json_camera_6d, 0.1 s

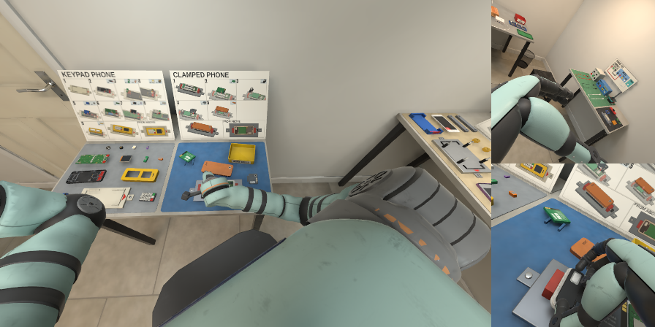R -163 92 632, -39 54 75, -3 -82 57, 29, tips 13 11 91, 13 68 92, 5 37 62. L -598 73 47, -94 -16 29, 26 -89 37, 81, tips 13 10 103, 18 -89 104, 3 -89 105. Base. Head -31 53. Camera 1459, 2 -57 -82
{"right": {"position": [-0.163, 0.092, 0.632], "rotation": [-0.919, -0.200, -0.341, -0.033, -0.821, 0.571], "gripper": 0.029, "thumb": [0.013, 0.011, 0.091], "index": [0.013, 0.068, 0.092], "middle": [0.005, 0.037, 0.062]}, "left": {"position": [-0.598, 0.073, 0.047], "rotation": [-0.202, -0.426, -0.882, 0.263, -0.891, 0.371], "gripper": 0.081, "thumb": [0.013, 0.010, 0.103], "index": [0.018, -0.089, 0.104], "middle": [0.003, -0.089, 0.105]}, "base": [0.000, 0.000, 0.000], "head": [-0.538, 0.924]}

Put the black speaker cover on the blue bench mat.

{"right": {"position": [-0.163, 0.092, 0.632], "rotation": [-0.918, -0.200, -0.342, -0.034, -0.820, 0.571], "gripper": 0.024, "thumb": [0.014, 0.016, 0.090], "index": [0.013, 0.068, 0.091], "middle": [0.005, 0.037, 0.062]}, "left": {"position": [-0.598, 0.073, 0.046], "rotation": [-0.202, -0.426, -0.882, 0.263, -0.891, 0.371], "gripper": 0.081, "thumb": [0.013, 0.010, 0.103], "index": [0.018, -0.089, 0.104], "middle": [0.003, -0.089, 0.105]}, "base": [0.000, 0.000, 0.000], "head": [-0.538, 0.924]}
